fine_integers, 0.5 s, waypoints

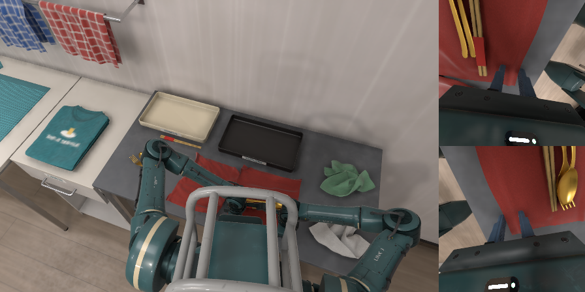R 336 -96 13, 1 -1 -100, 100 5 1, 28. L 324 83 13, 0 0 -100, -100 -6 0, 28. Base. Camera -62 -16 1122, 52 21 -83, 33 -94 -3
33581,-9624,1326,21630,22677,-2,2838,32426,8304,1332,-22876,21513,-47,2813,0,0,0

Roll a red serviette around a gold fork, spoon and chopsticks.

33769,-9713,1119,21638,22674,6,1862,32552,8303,1117,-22880,21507,-57,1848,12,-2,0
